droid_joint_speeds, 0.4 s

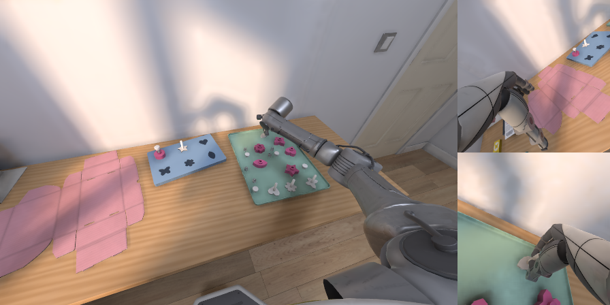R joints 44 44 -38 74 34 -64 46, 793 -401 29, 0 0 -100, 97 -25 0, 0, tips 18 39 122, 19 62 123, 7 47 77, -11 44 69. L joints -31 79 62 139 89 -86 33, 380 500 325, 0 0 -100, -100 0 0, 104, tips 9 10 133, 25 -112 135, 7 -113 135, -11 -113 131. Torso joints 654. Base. Head -15 44. Camera 133 -20 596, 69 -18 -70, -26 -97 0

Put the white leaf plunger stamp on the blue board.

[0.01, 0.04, 0.02, 0.07, 0.07, -0.03, -0.06, 1.00, 0.003, 0.002, 0.000, 0.000, -0.003, 0.001, 0.000, 0.000, -0.011, 0.000, 0.000, -0.007, 0.00, 0.00, 0.00, 0.00, 0.00, 0.00, 0.00, 0.00, 0.000, 0.000, 0.000, 0.000, 0.000, 0.000, 0.000, 0.000, 0.000, 0.000, 0.000, 0.000, 0.000, 0.000, 0.000, 0.000, 0.00, 0.00]
